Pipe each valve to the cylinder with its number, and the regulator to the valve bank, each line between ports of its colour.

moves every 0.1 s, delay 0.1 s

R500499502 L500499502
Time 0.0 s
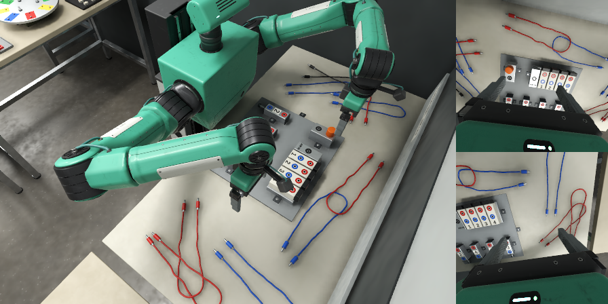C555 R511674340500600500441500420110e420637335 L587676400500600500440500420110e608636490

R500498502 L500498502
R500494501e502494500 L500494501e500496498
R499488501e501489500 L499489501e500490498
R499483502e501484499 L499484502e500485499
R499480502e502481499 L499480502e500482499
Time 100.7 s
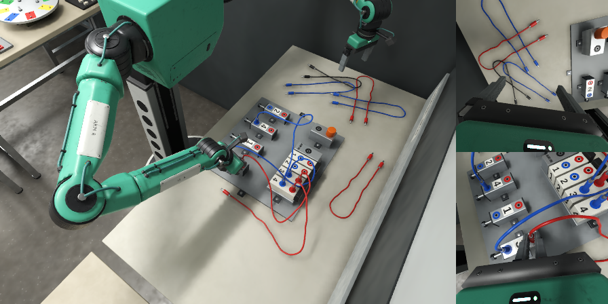C555 R509723394546581537562500422011e416644320 L617688481500600500413500450110e581621566

R498508499
R498510499
R499512500499500501500
R499514500497500503500
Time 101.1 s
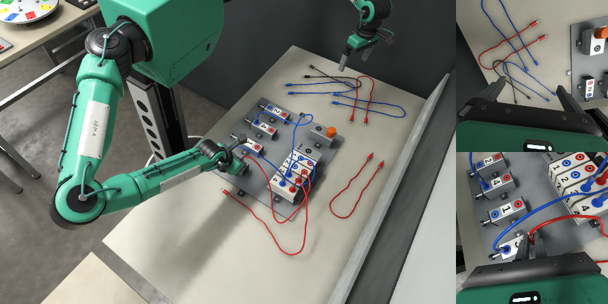C555 R509724394547580537562500422011e416645320 L617688481500600500413500450110e581621566

R499515500496500505500
R498513499500500501500
R498513498504501496500
R498513498502501499500
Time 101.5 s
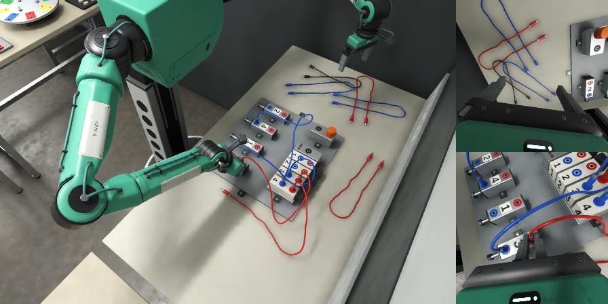C555 R509726394546581536562500422011e417646320 L617688481500600500413500450110e581621566

R498512499497500504500
hold
hold
hold
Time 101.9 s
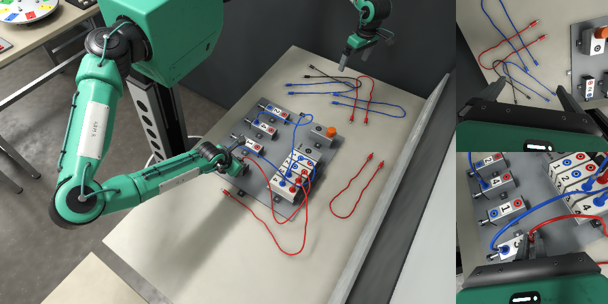C555 R509726394548579538562500422011e415647320 L617688481500600500413500450110e581622566

hold
R498508499
R498504499
R498501499e508496500
R498498499
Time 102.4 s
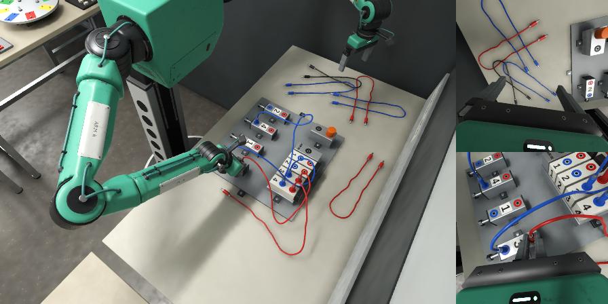C555 R509726394547580538562500422011e415647320 L617688481500600500413500450110e581622566

R498498499499500502500
hold
hold
R498498499
R498498499499501500510
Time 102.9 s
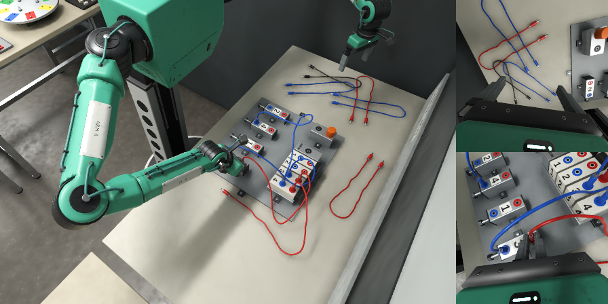C555 R509726394546581537562501422011e417645320 L618688481500600500413500450110e581621566

R498498499499501500508
R498498499500500500500
R499499500
hold
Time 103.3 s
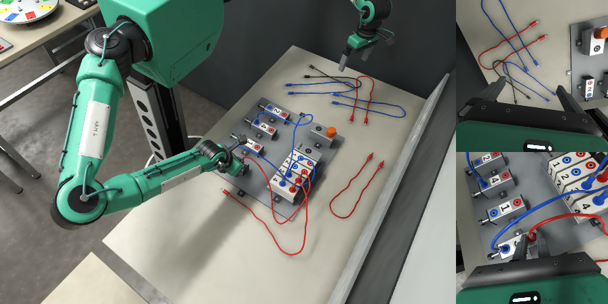C555 R508725394546581537562500421019e417645320 L617688480500600500413500450110e581621566

hold
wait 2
R500500501
hold
hold
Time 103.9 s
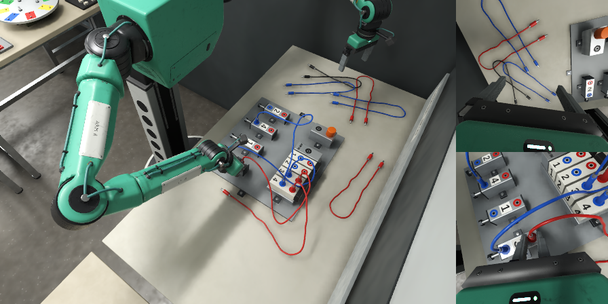C555 R509725394546581537562500422019e417645320 L617688480500600500413500450110e581621566

hold
R493489497
R488478492499500501500
R485468490496500504500
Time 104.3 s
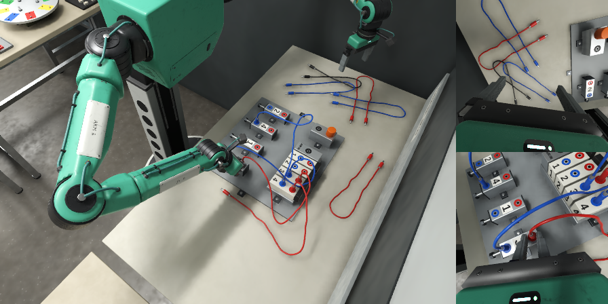C555 R507723393546581536562501421019e416644320 L618688480500600500413500450110e581621566

R485463491493500509500
R490463494488500515500
R495466498484500520500e546466498
R497469500482501523500
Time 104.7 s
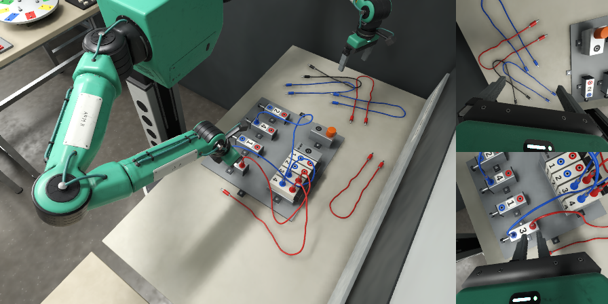C555 R502708389532592525562500421019e415633319 L617688481500600500413500450110e581621566

R498471498482502523500
R498475495484506522500
R497481492486512521503
R498489486489518519500e537482512
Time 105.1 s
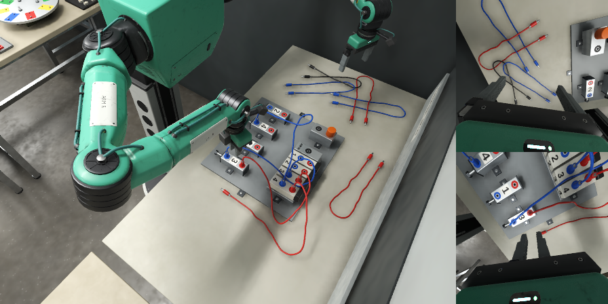C555 R502697388500600501556501417019e438619321 L618688481500600500413500450110e581621566

R500496481492522516505e524489509
R500499478494523515500
R500499477495523515503
R500499478496523515500
